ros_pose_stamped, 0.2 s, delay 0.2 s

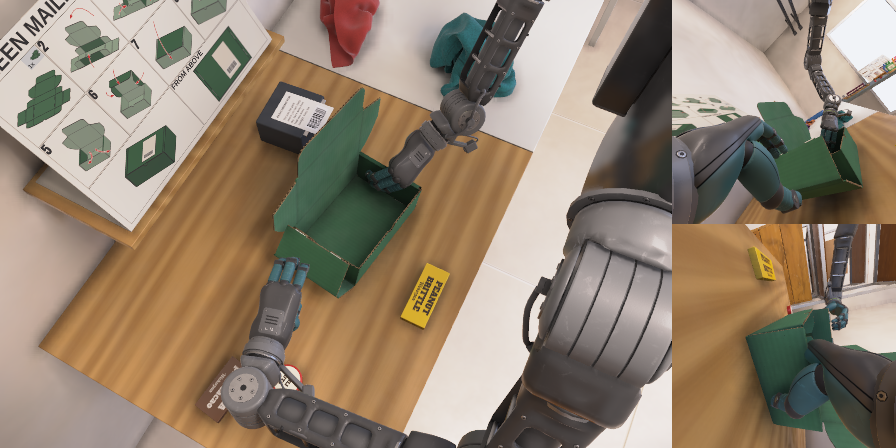R 414 -83 31, 66 19 -72, -10 98 17, 3, tips 19 35 124, 22 54 124, 4 53 123, -12 52 121. L 412 234 154, 17 -63 -76, -22 73 -65, 58, tips 15 -10 124, 21 -83 126, 4 -84 125, -13 -84 122. Base. Camera 161 483 1138, 23 -36 -91, -88 -47 -4
right_pose: {position: {x: 0.4141, y: -0.0832, z: 0.0311}, orientation: {x: -0.013, y: 0.928, z: 0.098, w: 0.360}}
right_gripper: {position: 0.0033}
right_thumb: {thumb_x: 0.0193, thumb_y: 0.0353, thumb_z: 0.1242}
right_index: {index_x: 0.0225, index_y: 0.0542, index_z: 0.1242}
right_middle: {middle_x: 0.0039, middle_y: 0.0529, middle_z: 0.1231}
right_ring: {ring_x: -0.0119, ring_y: 0.0525, ring_z: 0.1205}
left_pose: {position: {x: 0.4123, y: 0.2341, z: 0.1537}, orientation: {x: -0.135, y: 0.929, z: -0.343, w: 0.041}}
left_gripper: {position: 0.0579}
left_thumb: {thumb_x: 0.0149, thumb_y: -0.0103, thumb_z: 0.1244}
left_index: {index_x: 0.0210, index_y: -0.0829, index_z: 0.1255}
left_middle: {middle_x: 0.0041, middle_y: -0.0836, middle_z: 0.1252}
left_ring: {ring_x: -0.0127, ring_y: -0.0843, ring_z: 0.1219}
base: {forward: 0.0000, left: 0.0000, turn_left: 0.000}

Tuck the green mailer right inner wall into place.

right_pose: {position: {x: 0.4194, y: -0.0876, z: 0.0309}, orientation: {x: -0.024, y: 0.926, z: 0.103, w: 0.363}}
right_gripper: {position: 0.0000}
right_thumb: {thumb_x: 0.0172, thumb_y: 0.0652, thumb_z: 0.1102}
right_index: {index_x: 0.0194, index_y: 0.0360, index_z: 0.1152}
right_middle: {middle_x: 0.0045, middle_y: 0.0454, middle_z: 0.1190}
right_ring: {ring_x: -0.0120, ring_y: 0.0499, ring_z: 0.1196}
left_pose: {position: {x: 0.4134, y: 0.2335, z: 0.1538}, orientation: {x: -0.133, y: 0.929, z: -0.343, w: 0.042}}
left_gripper: {position: 0.0582}
left_thumb: {thumb_x: 0.0150, thumb_y: -0.0103, thumb_z: 0.1243}
left_index: {index_x: 0.0210, index_y: -0.0830, index_z: 0.1255}
left_middle: {middle_x: 0.0036, middle_y: -0.0839, middle_z: 0.1252}
left_ring: {ring_x: -0.0127, ring_y: -0.0841, ring_z: 0.1219}
